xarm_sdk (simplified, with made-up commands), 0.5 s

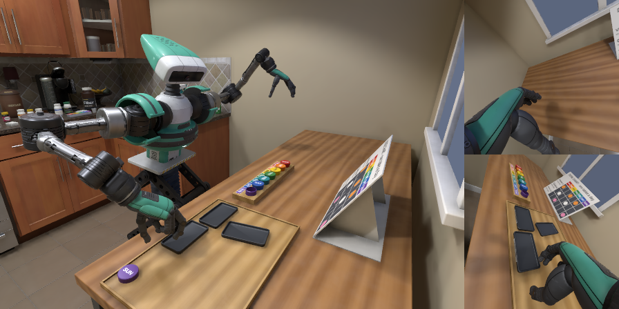R 395 -503 65, 1 0 -100, 73 68 0, 50, tips 15 14 124, 23 79 125, 7 80 125, -10 40 66, -22 39 59. L 430 421 309, 1 0 -100, -91 -42 -1, 96, tips 15 12 123, 21 -106 124, 4 -106 125, -13 -107 122, -28 -104 102. Base. Camera 776 -893 464, -41 85 -34, 90 43 0
right.set_servo_cartesian([394.9, -503.2, 64.8, 179.8, 0.2, 132.8])
right.set_gripper_position(446)
right.move_thumb(14.8, 14.0, 124.3)
right.move_index(23.4, 79.0, 125.3)
right.move_middle(6.6, 79.7, 125.3)
right.move_ring(-10.1, 40.2, 65.9)
right.move_little(-21.7, 39.0, 59.2)
left.set_servo_cartesian([430.1, 420.8, 309.2, -179.5, -0.2, -65.0])
left.set_gripper_position(850)
left.move_thumb(15.1, 12.0, 123.1)
left.move_index(21.1, -105.7, 124.2)
left.move_middle(4.0, -106.2, 125.3)
left.move_ring(-12.5, -106.9, 121.6)
left.move_little(-28.1, -104.4, 102.2)
base.move(0.0, 0.0, 0.0)

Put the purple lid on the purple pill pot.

right.set_servo_cartesian([373.7, -596.9, 55.5, 179.8, 0.5, 147.2])
right.set_gripper_position(448)
right.move_thumb(14.7, 13.4, 124.3)
right.move_middle(6.0, 80.0, 125.4)
right.move_ring(-10.0, 40.2, 65.6)
right.move_little(-21.4, 39.0, 59.2)
left.set_servo_cartesian([430.4, 420.8, 308.9, -179.5, -0.1, -65.0])
